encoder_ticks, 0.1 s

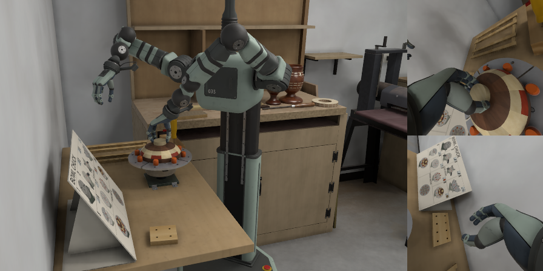R joints 170 71 37 129 78 2 -30, 417 -355 325, 0 -1 -100, 98 -18 0, 32, tips 13 17 104, 20 61 106, 5 61 105, -8 34 55. L joints 128 -13 50 110 5 3 -51, 329 -166 171, 2 1 -100, -9 100 1, 41, tips 13 -12 104, 18 -64 105, 3 -67 105, -10 -62 102. Torso joints 821. Base. Camera 1505 608 654, -85 -42 -32, -45 89 1
3983,2861,2468,3519,2941,2065,1707,32,13,17,104,20,61,106,5,61,105,-8,34,55,3501,1901,2620,3298,2109,2080,1467,41,13,-12,104,18,-64,105,3,-67,105,-10,-62,102,821,0,0,2048

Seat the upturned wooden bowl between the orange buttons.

3983,2861,2468,3519,2941,2065,1707,33,13,17,104,20,61,106,5,61,105,-8,34,55,3500,1901,2619,3298,2108,2082,1466,26,13,-38,97,17,-51,102,3,-59,103,-10,-58,101,821,0,0,2048
